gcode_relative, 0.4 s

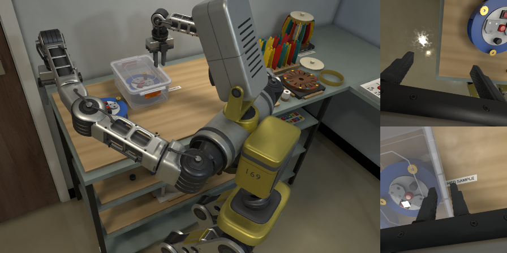R 573 -291 958, 0 0 -100, -41 -91 0, 24. L 591 189 1031, 1 0 -100, -54 -84 -1, 100. Base. Camera -215 681 1705, 39 -64 -66, -81 -58 7

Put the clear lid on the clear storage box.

T1 G91 G1 X0.2 Y0.3 Z5.7
